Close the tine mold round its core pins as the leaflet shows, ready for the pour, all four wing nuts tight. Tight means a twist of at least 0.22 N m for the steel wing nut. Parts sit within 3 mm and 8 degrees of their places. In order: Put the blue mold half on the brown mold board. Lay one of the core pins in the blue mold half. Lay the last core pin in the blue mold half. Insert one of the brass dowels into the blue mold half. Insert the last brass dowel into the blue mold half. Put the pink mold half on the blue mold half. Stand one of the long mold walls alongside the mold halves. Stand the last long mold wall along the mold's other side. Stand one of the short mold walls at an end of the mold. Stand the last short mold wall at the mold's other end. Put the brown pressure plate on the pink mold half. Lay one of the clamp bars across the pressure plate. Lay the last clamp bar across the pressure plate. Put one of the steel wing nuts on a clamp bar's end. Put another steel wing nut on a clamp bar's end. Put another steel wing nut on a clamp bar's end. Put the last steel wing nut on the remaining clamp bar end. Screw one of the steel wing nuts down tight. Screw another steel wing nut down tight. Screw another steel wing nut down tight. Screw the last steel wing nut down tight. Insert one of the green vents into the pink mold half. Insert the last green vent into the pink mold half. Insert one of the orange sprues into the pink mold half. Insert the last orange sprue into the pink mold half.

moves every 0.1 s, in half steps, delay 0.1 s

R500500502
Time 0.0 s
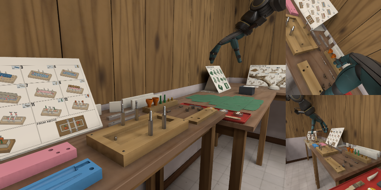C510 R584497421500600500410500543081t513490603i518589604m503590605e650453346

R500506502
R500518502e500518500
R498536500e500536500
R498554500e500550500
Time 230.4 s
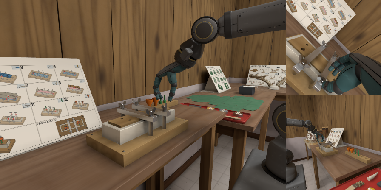C510 R519525380496600499426497568028t519522605i521565606m505562606e612479329

Rt520550464i501540479m498555480
Rt495543467i500521486m498533483
Rt489527479i500508493
Rt495510491i499502498m500506494
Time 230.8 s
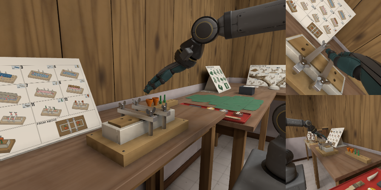C510 R519525380496600499426498568030t557575571i523615587m504621593e612479329

Rt497497503i495486511m499489508
Rt495484510i491458522m499450515
Rt486472511i493435518m500419493
Rt477464503i497443508m502430464
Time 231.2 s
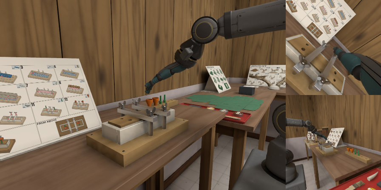C510 R519525380496600499426497568011t548580568i517601598m503606602e612479329

Rt475467495i501462498
Rm502492477
Rt490488497
Rt496497500i500497499m500500496
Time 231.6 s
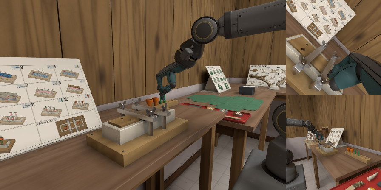C510 R519525380496600499426497568000t523541569i514544606m505537566e612479329

Rt499499499i500498499e505496509
Rt499499499e513490526
Re522484542
R502498504e523482551
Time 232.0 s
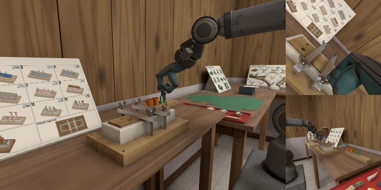C510 R519525380496600499426498568000t519537568i515539604m505537563e613478331

Ri500501500e523482553
Ri500501500e519484552
Ri500501500e517488550
Ri500501500e513490548
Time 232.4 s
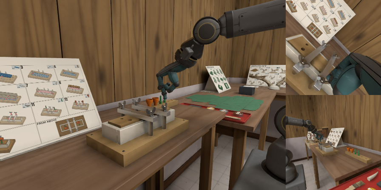C510 R519525380496600499426497568000t518537568i515538604m505537563e617475340

Ri500501500e511492545
Re512494543
Ri500501500e510496541
R500500500e510496539
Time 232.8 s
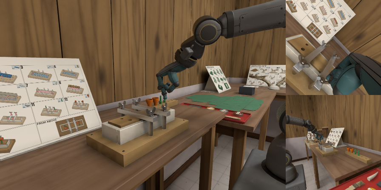C510 R519525380496600499426497568000t518537568i515537604m505537563e619474348

R507498493507500507500e522502520
R516496486515500514500i500501500
R522504480526500523500
R520518482533500528500
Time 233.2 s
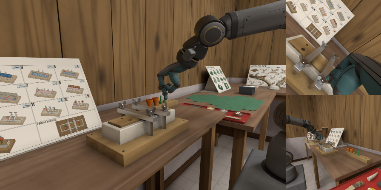C510 R520525379492600503427493567000t518537568i515537603m505537563e623474352

R513534489530500525500
R507542495522500518500
R504534498511500511500
R502520500
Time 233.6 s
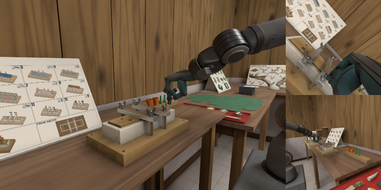C510 R522529377478596520429470564000t518536568i515537603m505537563e630477345

hold
hold
hold
R492498499
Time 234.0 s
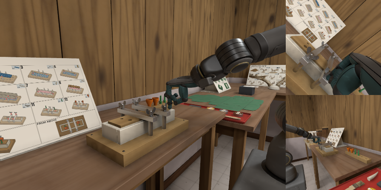C510 R523532377476595522430467564000t518536568i515537603m505537563e630478343

R484498496
R472500497
R466500500
R464500514
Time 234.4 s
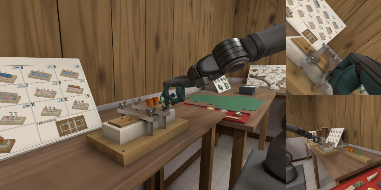C510 R520531376476595522430467564000t518536568i515537603m505537563e628477343

R471500527
R484500539
R497500544i499504501
R514500540i499505502
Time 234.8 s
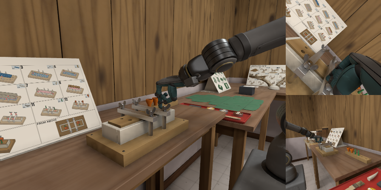C510 R515531380476595521430468564000t518536568i516535603m505537563e622475345

R529500533
R538500518
R544502505i498505501
R538502486i499503501
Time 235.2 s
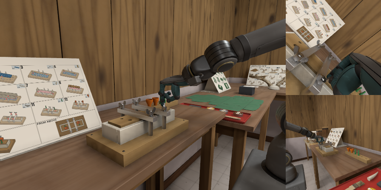C510 R520531384475595521430467564000t518537567i514541605m505537563e625476344

R529500473e536512500
R514500463e520506504
R498500462e504500504
R481500466i500498499e484494502
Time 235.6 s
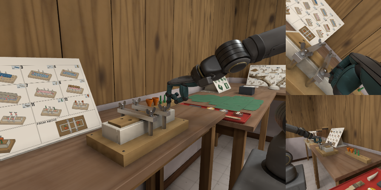C510 R524532380476595522430467564000t518537567i513546606m505537563e631478343

R468500475
R459500490500500500500i500496499
R455500503i500497499
R462500522
